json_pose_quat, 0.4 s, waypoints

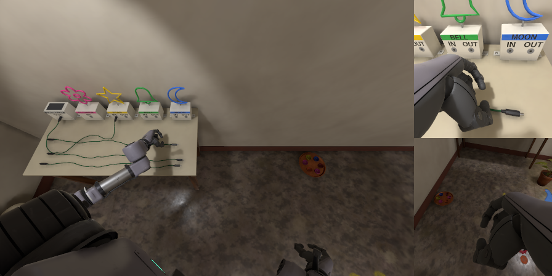R 333 -323 139, 31 33 -89, 40 -90 -19, 10, tips 16 29 108, 22 64 110, 5 43 74, -11 40 66, -27 38 60. L 358 448 58, 39 -29 -87, -49 -87 7, 10, tips 15 -29 109, 22 -64 110, 5 -44 74, -11 -40 66, -27 -37 59. Base. Head 36 64. Camera 210 36 832, 35 26 -90, 59 -81 0
{"right": {"position": [0.333, -0.323, 0.139], "rotation": [0.135, -0.956, -0.180, -0.189], "gripper": 0.010, "thumb": [0.016, 0.029, 0.108], "index": [0.022, 0.064, 0.110], "middle": [0.005, 0.043, 0.074], "ring": [-0.011, 0.040, 0.066], "little": [-0.027, 0.038, 0.060]}, "left": {"position": [0.358, 0.448, 0.058], "rotation": [0.095, 0.939, -0.235, 0.232], "gripper": 0.010, "thumb": [0.015, -0.029, 0.109], "index": [0.022, -0.064, 0.110], "middle": [0.005, -0.044, 0.074], "ring": [-0.011, -0.040, 0.066], "little": [-0.027, -0.037, 0.059]}, "base": [0.000, 0.000, 0.000], "head": [0.625, 1.118]}

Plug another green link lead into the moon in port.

{"right": {"position": [0.333, -0.323, 0.138], "thumb": [0.015, 0.028, 0.109], "index": [0.023, 0.064, 0.110], "middle": [0.005, 0.043, 0.075], "ring": [-0.012, 0.041, 0.065], "little": [-0.027, 0.037, 0.059]}, "left": {"position": [0.366, 0.428, 0.042], "rotation": [0.104, 0.922, -0.294, 0.229]}, "head": [0.624, 1.118]}
